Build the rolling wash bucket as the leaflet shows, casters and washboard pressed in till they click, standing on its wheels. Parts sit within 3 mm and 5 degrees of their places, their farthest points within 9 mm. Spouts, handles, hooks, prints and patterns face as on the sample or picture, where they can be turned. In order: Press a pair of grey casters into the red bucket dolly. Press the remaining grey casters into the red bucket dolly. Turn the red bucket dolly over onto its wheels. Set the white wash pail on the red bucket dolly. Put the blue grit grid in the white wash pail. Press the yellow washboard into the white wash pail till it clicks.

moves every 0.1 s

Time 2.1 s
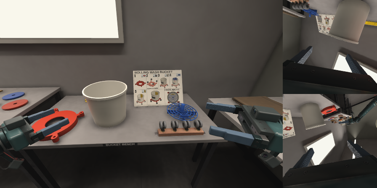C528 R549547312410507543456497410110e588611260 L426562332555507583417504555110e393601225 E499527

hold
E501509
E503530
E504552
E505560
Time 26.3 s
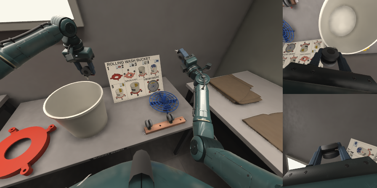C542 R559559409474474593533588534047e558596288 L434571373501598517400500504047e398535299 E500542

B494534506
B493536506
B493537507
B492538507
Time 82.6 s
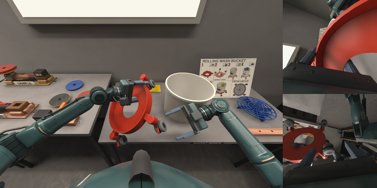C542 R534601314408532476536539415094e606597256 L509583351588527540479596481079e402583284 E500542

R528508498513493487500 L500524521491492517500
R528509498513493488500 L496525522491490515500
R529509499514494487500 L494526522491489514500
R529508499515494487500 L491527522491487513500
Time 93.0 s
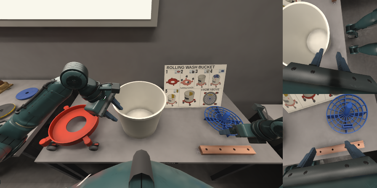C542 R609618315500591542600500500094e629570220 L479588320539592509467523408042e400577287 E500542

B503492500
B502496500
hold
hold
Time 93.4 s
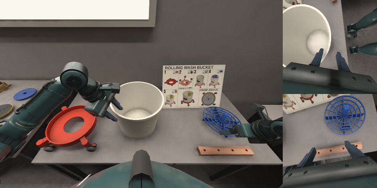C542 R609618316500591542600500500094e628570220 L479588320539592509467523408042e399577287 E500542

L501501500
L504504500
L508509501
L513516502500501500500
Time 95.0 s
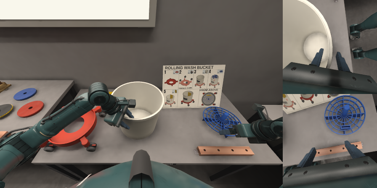C542 R609618316500591542600500500094e628570220 L490607322540591509466524409042e406585285 E500542

L500500500500500500462
hold
hold
hold
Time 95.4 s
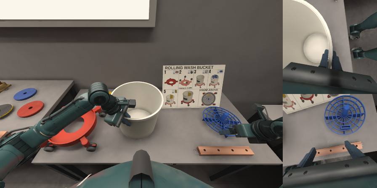C542 R609618316500591542600500500094e628570220 L489607321539591509466523409011e406585285 E500542

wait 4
L501500500
hold
hold
hold
L501496501
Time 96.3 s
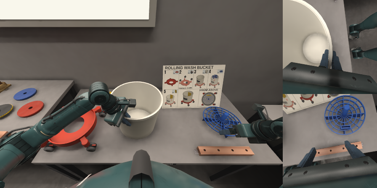C542 R609618315500591542600500500094e628570220 L490607321539592508466522409011e406585285 E500542

L502492500
L504485500502497499500
L506479500503494499500
L510472499504490499500
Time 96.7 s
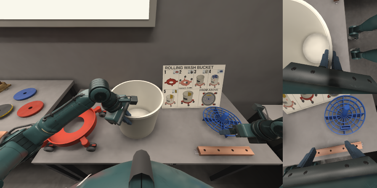C542 R609617315500591542600500500094e628570220 L491602321538592508470521407011e408584288 E500542

L515469499503487500500
L520468499503484500500e520486523
L522470500502482499500e518476526
L522470501503481499500e516468528
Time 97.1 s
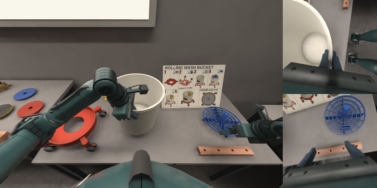C542 R609618315500591542600500500094e628570220 L498590320535592517492521403011e416578297 E500542

L522471503503481499500e517464527
L520473504503481499500e517462524
L517475505503481499500e515461521
L511480506503481499500e511463516
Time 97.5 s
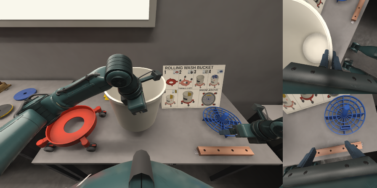C542 R609618315500591542600500500094e628570220 L506581321530592525516521404011e423564307 E500542

L506485507503482500500e507465512
L499491507503481501500e503472508
L494494508503481501500e500476505
L490497509503481501500e498479503
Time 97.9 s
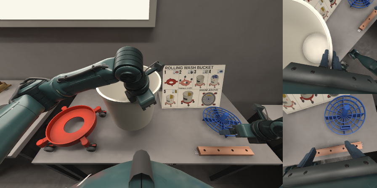C542 R609618315500591542600500500094e628570220 L507576324521592534546521414011e425552311 E500542

L489497510503481502500e497477503
L488498511503481502500e499481503
L487497513503481502500e498481502
L486498513502481502500e496482501
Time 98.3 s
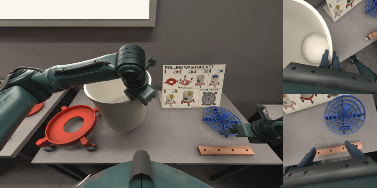C542 R609617315500591542600500500094e628570220 L502576329510591539568522430011e424544311 E500542

L485496514502481501500e496483500
L484498514501482502500e495482500
Re501500500 L482498516500481502500e496483499
L481497516501481503500e498489500
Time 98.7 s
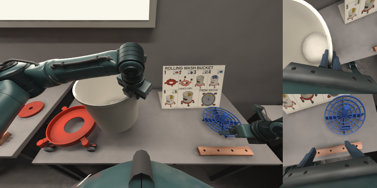C542 R609618315500591542600500500094e628570220 L496576335500592540585521452011e422539311 E500542

Re500503500 L479498516501481503500e496488498
L478497517502481503500e494484498
L476498518501480502500e492487497
L475497518501481502500e495493498
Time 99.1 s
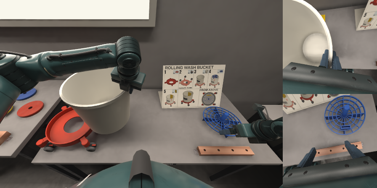C542 R609617315500591542600500500094e628570220 L487575342488592538595521478011e419534310 E500542

L473498518501481503500e493490497
L472497517500481503500e492485496
L470497517499481502500e492490496
L469497517499481502500e491496496
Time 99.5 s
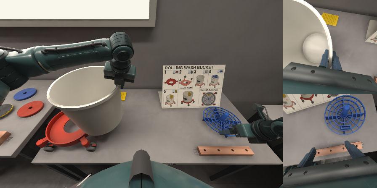C542 R609617315500591542600500500094e628570220 L475575350479592533598521505011e416531309 E500542

L467498517500481503500e491499496
L465499516500480504500e492498496
L464498515500480503500e492499496
L463498515499481503500e491498495
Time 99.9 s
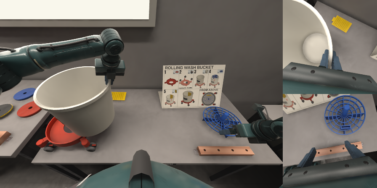C542 R609617315500591542600500500094e628570220 L461575357470592526592521533011e412531307 E500542

L461498514499481503500e492494495
L460498513499481502500e490490493
L459497512499480501500e491493494
L458497511499481502500e493496495
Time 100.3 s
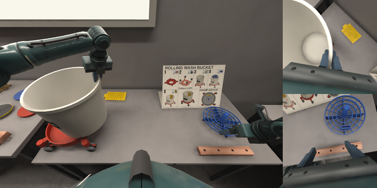C542 R609618315500591542600500500094e628570220 L445575363465592517579520557011e408529304 E500542

L457498510498481502500e494501496
L456498509498481502500e495500496
L455498508498481502500e496501497
L459498506499483503500e497499497
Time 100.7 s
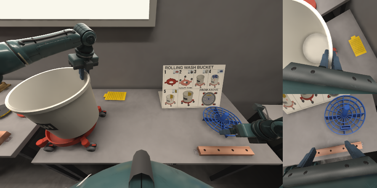C542 R610617315500591542600500500094e628570220 L426575368461592506560521577011e405529303 E500542

L465498504499485503500e499500499
L475499502498489503500
L483499500498493502500
L492498499
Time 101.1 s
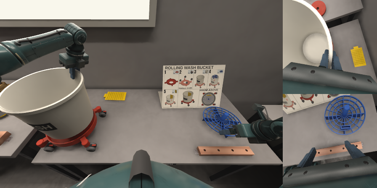C542 R610617315500591542600500500094e628570220 L416575369459591500547521586011e404530302 E500542

L497498499497499501500
hold
L502498499497500500500
L501498498497500500500
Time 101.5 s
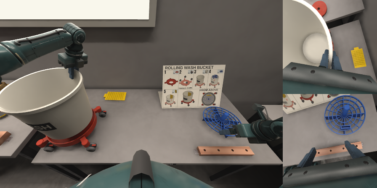C542 R609618315500591542600500500094e628570220 L414575369460592499546521586011e404530302 E500542

L500498498
hold
L500499500498499501500
L497500500498497501500
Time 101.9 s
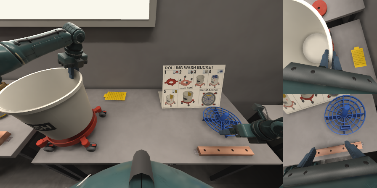C542 R609618315500591542600500500094e628570220 L414575369460592498545522587011e404530302 E500542

L493503501497495501500
L487507503497491501500
L484510504498489501500
L486512504498490501500
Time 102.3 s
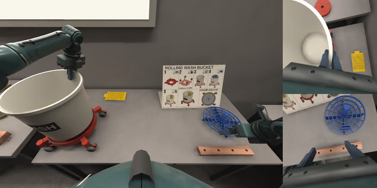C542 R609618315500591542600500500094e628570220 L410578371461592493537522590011e406532304 E500542

L490513502498493501500
L495514500
L499513499
L501509498e499502500
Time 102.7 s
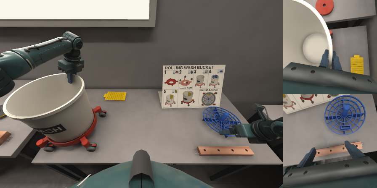C542 R610618315500591542600500500094e628570220 L407585372461592491529521593011e407535304 E500542

Re500500500 L501505498e500499500
hold
hold
L501496500497500501500
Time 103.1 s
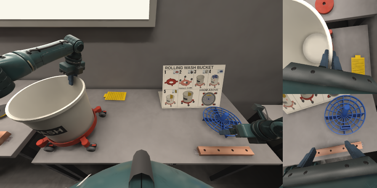C542 R610618315500591542600500500094e628570220 L407587372461592491529522593011e407535304 E500542

hold
hold
hold
hold
L500497498
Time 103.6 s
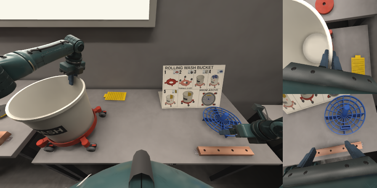C542 R609618315500591542600500500094e628570220 L407587372461592490529522593011e407535305 E500542

L500497497
hold
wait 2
L500499499
L500501499
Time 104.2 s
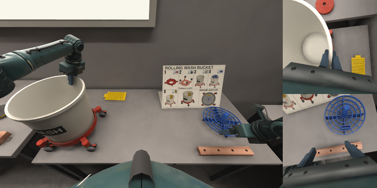C542 R609618315500591542600500500094e628570220 L407587371461592490529522593011e407535304 E500542

L501503499
L501505500
L501505500498500500500
L500504499499500500500
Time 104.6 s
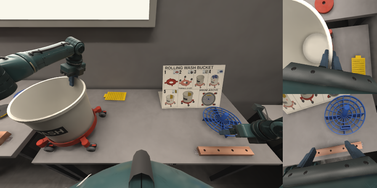C542 R609618315500591542600500500094e628570220 L407589372461592491529522593011e407536305 E500542

L500502499499500500500
L500502499503500500531
hold
L499502499
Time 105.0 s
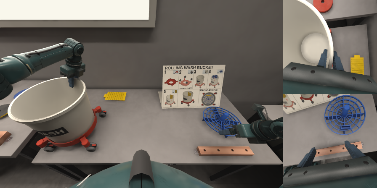C542 R609618316500591542600500500094e628570220 L407590372462592494529518594023e404537303 E500542

hold
hold
hold
hold
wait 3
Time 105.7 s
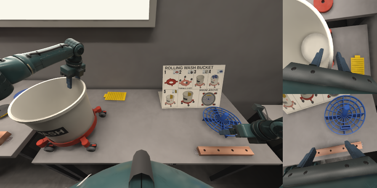C542 R609618315500591542600500500094e628570220 L407590372462592493529519594042e405537304 E500542

L500500502
hold
hold
hold
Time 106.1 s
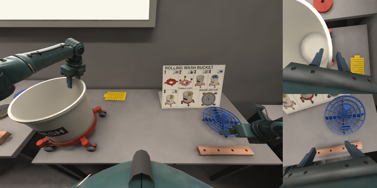C542 R609618315500591542600500500094e628570220 L407590372462592493529519594042e406537304 E500542

R501500501500501500460 L502495500
R502500503499503501460 L505489501
R504501506498505502460 L509479502
R506501509497508502500 L512472502
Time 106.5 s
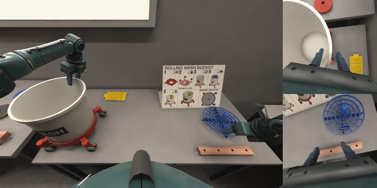C542 R611618317501592540600501495066e628570222 L409584373462592493529519594042e407535305 E500542

R508501511496510502500 L514465501
R509500512496511502500 L514463498500501499500
R509501512496511503500 L510466489500504498500e492482493
R509501512497512503500 L503474478500507497500e477484485
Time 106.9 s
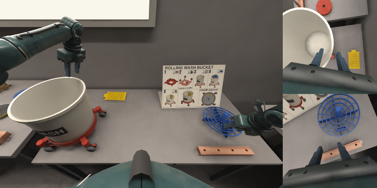C542 R614618322503594534598504479049e631567229 L414570370463593495533518593042e407528304 E500542

R510500512497512502500 L494485465500510497500e461486472
R510499513496512502500 L489493456501512496500e452492462
R509500513496512502500 L486499449501514495500e450500455
R508501513497512502500 L485501446501515495500e453507451
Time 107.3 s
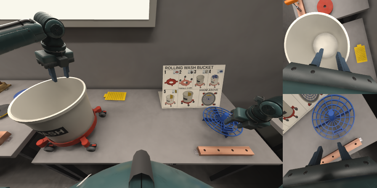C542 R618618327505595529593506464049e631566238 L410567354467594501548515587042e389525290 E500542

R509502512497511502500 L484501445501515496500e458510448
R509501513496511503500 L483500445501515496500e464510446
R509501513496512503500 L483501445501515496500e469512443
R509500513497512503500 L484501446501515496500
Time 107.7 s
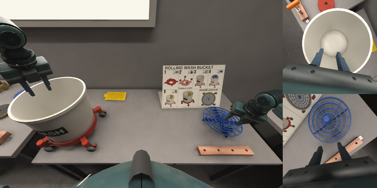C542 R622619333506597523585507447049e629570245 L403567329475596511568510573042e374529267 E500542

R509501512497512502500 L484501445502515497500
R508501513496512502500 L484500445502515497500
R508501513496512502500 L484501446502516498500
R509500513496511502500 L484503448502516498500
